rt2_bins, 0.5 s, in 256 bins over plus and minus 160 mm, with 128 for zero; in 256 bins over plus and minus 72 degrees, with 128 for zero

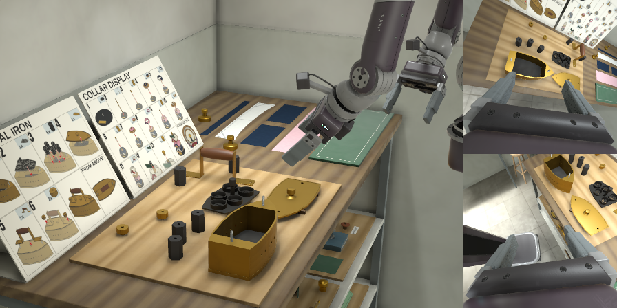R 352 -83 263, -1 68 -73, 100 1 -1, 94. L 373 320 296, 68 0 -73, 30 -91 28, 94. Base. Camera -413 1429 818, 61 -70 -37, -75 -66 1

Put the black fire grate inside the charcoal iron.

0 128 128 128 128 128 128 0 128 128 128 128 128 128 0 136 151 112
